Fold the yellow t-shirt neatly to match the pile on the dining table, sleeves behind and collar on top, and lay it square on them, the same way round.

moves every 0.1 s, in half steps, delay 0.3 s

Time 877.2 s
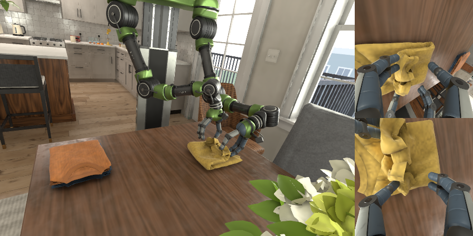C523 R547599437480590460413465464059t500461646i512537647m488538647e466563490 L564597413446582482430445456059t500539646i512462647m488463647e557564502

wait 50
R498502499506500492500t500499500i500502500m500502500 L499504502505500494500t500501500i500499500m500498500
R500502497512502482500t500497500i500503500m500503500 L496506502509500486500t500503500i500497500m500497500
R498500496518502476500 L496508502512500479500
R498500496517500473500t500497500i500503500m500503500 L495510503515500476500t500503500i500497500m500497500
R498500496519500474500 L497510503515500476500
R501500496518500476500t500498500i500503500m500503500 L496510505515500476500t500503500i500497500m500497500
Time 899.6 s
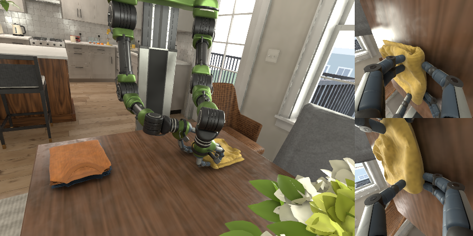C523 R532606429565573521430568478034t500475645i512526646m488526646e439571487 L549606404551574543428564475034t500525645i512474646m488474646e532546471

Rt500504501i500495500m500495500 L500506503t500499502i500503501m500503501
R500506503t500501501i500497500m500497500 L500504503t500500502m500502501
R500504503t500500501i500498500m500498500 L500504503t500500502i500502501m500501501
R502504504t500499501i500499500m500498500 L500504503t500500501
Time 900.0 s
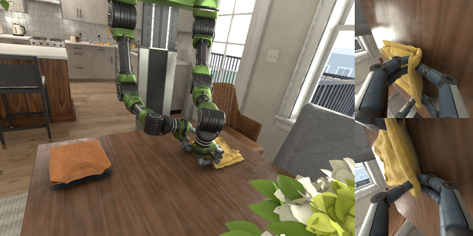C523 R533607430565573521431568477004t500491640i512512643m488513643e439572487 L549607405551574543428565475005t500509640i512487643m488487643e532547471

R500504503t500499501 L500504503t500500501i500501500
R500504503t500502500i500497500m500497500 L499504504t500499500i500502500m500502500
R500504503t500508497i500493498m500493498 Lt500497499i500503499m500503499
Rt500513494i500489496m500489496 Lt500494498i500506498m500505499
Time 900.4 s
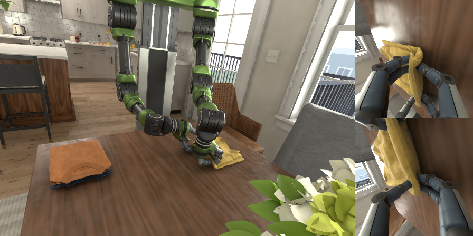C523 R533607430565573521431568478006t500490642i512513644m488514644e439572488 L549607405551574543428565475007t500511643i512487645m488487645e532547471

R502502504t500519490i500483493m500483493 L500502503t500487494i500511495m500511496
Rt500521489i500481492m500481492 L503500503t500481490i500517493m500516493
Rt500523487i500480491m500480491 Lt500477486i500521490m500520490
Rt500523486m500479490 L503500503t500476486i500521490m500521490
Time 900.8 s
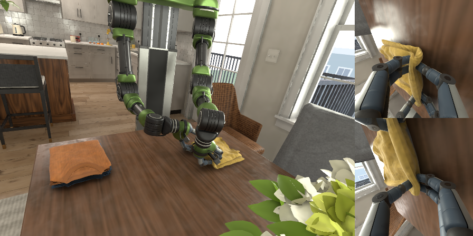C523 R533607430565573521431568478004t500491642i512512645m488512645e439572488 L549608405551574543428565475005t500510643i512488645m488488645e532547472

R502500501i500480490 Li500521490
Rt500524486
Lt500476485
R500502503
hold
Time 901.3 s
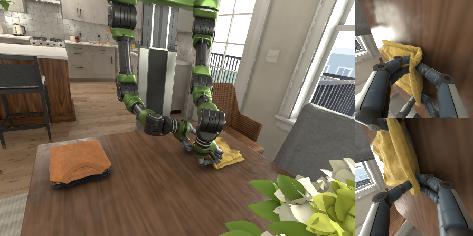C523 R533607430565573521431568477003t500491642i512511644m488511645e439572488 L550608406551574543428565475003t500509642i512489645m488490644e533547472

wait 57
R502498501499500502500 L500496503
R502492501 L500492503499500502500
R502488501497500503500 L502488501497500503500
R500486503498500506500 L503486503496500505500
R502486504496500507500 L503484503496500505500
R502486504495500506500 L502484504495500506500
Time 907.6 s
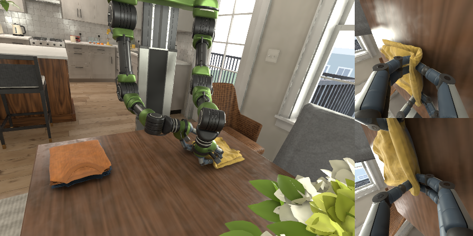C523 R533607431565573521430568477003t500491642i512511644m488511645e439572488 L550607406551574543428565475003t500509642i512489645m488490644e533548472

R503484503494500508500 L502482504495500509500
R505482504492500509500 L503482503494500511500
R506480505491500514500 L505478504493500512500
R506478505490500515500 L506478505490498515500
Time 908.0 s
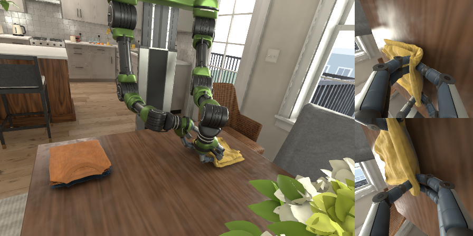C523 R534604431562576519428565476003t500491642i512511645m488511645e439572488 L550604406549577541426562474003t500509642i512489645m488490644e533549474

R506476505488500518500 L508474506489498520500
R508474506486500520500 L508474506488500521500
R508472506485502521500 L508472506487500523500
R508472506485502521500 L509474508487500523500
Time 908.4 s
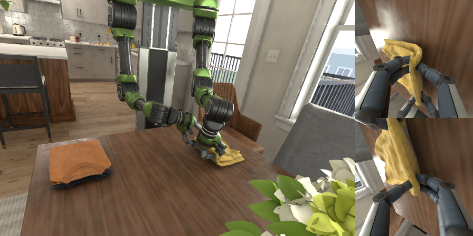C523 R534601431558580516424560473002t500491642i512511645m488512645e440572489 L550601406545581539422556472003t500509642i512489645m488490644e535552477

R508474506484500523500i500479490 L508474506485500524500
R506474508484500523500 L508474506487498525500
R506476508484500523500m500478489 L508476506488498524500
R505478507485500521500 L506478505488500521500
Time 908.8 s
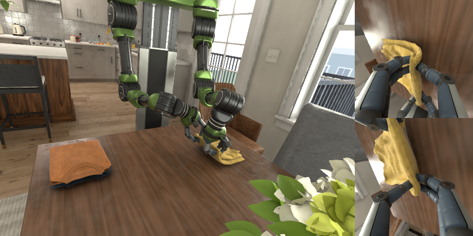C523 R535596432547588508417547469002t500492642i512511645m488512645e442571489 L552596407532589532416542467003t500509642i512489645m488490644e539554480

R505480504488500518500 L505480504489500520500
R503484503489500517500 L502484504489500517500
R502488504491500514500 L502486504490500515500
R502490504491500511500 L502490504493500512500
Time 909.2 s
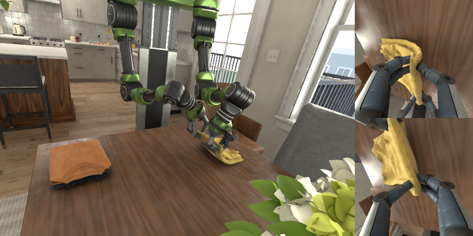C523 R536592433534594500412532465002t500492642i512511645m488512645e445571488 L553592408520595525411528464002t500509642i512489645m488490644e542556483

hold
hold
R499500502499500502500
hold
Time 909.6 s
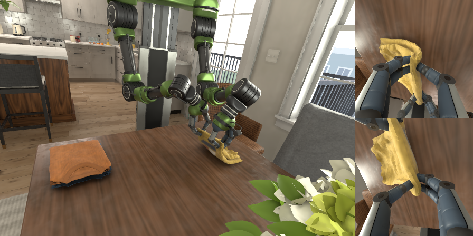C523 R537590433526596494409523464002t500492641i512511645m488512645e448570487 L553590408511598519409517463002t500509642i512489644m488490644e544557485

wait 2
R499498502 L499498502
R499492502e505488494 L497490500499500502500e502486494
R499480502e505476494 L497480500e502474494
R499466502e505462494 L499466502e502460494
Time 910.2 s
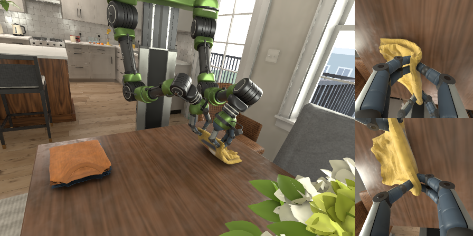C523 R537589433525597493409520464002t500492641i512511645m488512645e448570487 L553589408509598518409516463002t500509642i512489644m488490644e545557485

R499454502e505452494 L499454502e502450494
R499442502e506446492 L499442502e502444491
R499438502e508444491 L499438502e502440491
R499438502e506442492 L499438502e502440491
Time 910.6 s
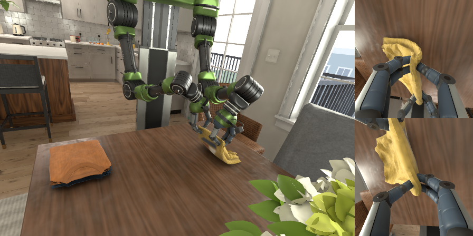C523 R537586433525597493409520464002t500492641i512511645m488512645e448567487 L553586408509598518408515463002t500509642i512489644m488490644e545555485

R499444502e505442494 L499442502e501440493
R499446502e505442494 L499446502e501440493
R499448502e505442494 L499446502e501440493
R499446502e505442494 L499446502e501440493
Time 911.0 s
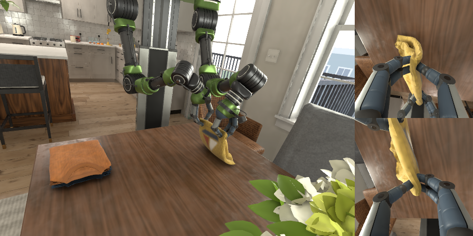C523 R537576433525597493409521464002t500492641i512511645m488512645e449558487 L553576408509598518408515463002t500509642i512489644m488490644e545546485

R499448502e504442495 L499448502e501440493
R499448502e504442495 L499448502e501440493
R499448502e504442495 L499448502e501440493
R499446502e505442494 L499446502e501440493
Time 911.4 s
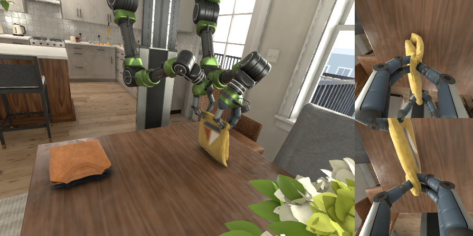C523 R537568433525597493409520464002t500492641i512511645m488512645e449549487 L553568408509598518408515463002t500509642i512489644m488490644e545536485

R497446500e505442494 L499446502e501440493
R497444500e505442494 L499444502e501440493
R497446503e504442495 L499446502e501440493
R497446503e505442494 L499444502e501440493
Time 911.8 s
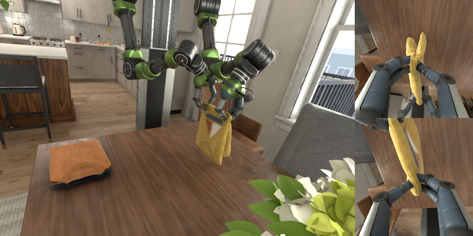C523 R537558433525597493409520464002t500492641i512511645m488512645e449539487 L553558408509598518408515463002t500509642i512489644m488490644e545527485

R497448503e504444495 L499448502e501442493
R499448502e505444494 L499448502e501442493
R499450502e505444494 L499450502e501442493
R499456502e504444495 L499454502e501444496
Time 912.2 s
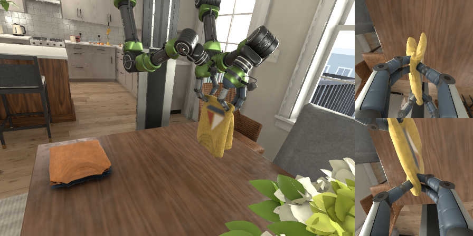C523 R537548433525597493409520464002t500492641i512511645m488512645e449530487 L553548408509598518408515463002t500509642i512489644m488490644e545518485

R499466502e503450497 L497466503e500450497
R499480502e503466497 L497480503e500464497
hold
L497496500
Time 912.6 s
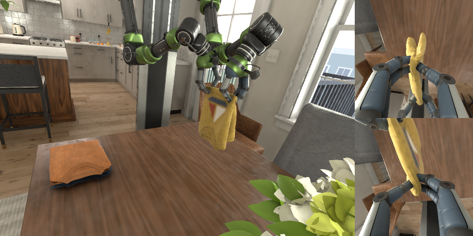C523 R537540433525597493409520464002t500492641i512511645m488512645e449521487 L553539408509598518408515463002t500509642i512489644m488490644e545509485

hold
hold
hold
hold
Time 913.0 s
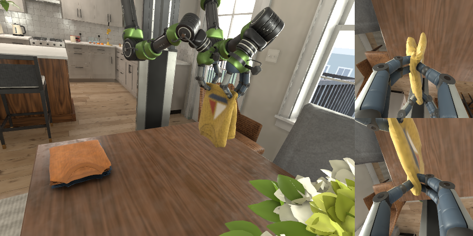C523 R537537433525597493409520464002t500492641i512511645m488512645e448517487 L553537408509598518408515463002t500509642i512489644m488490644e545505486

hold
hold
hold
hold
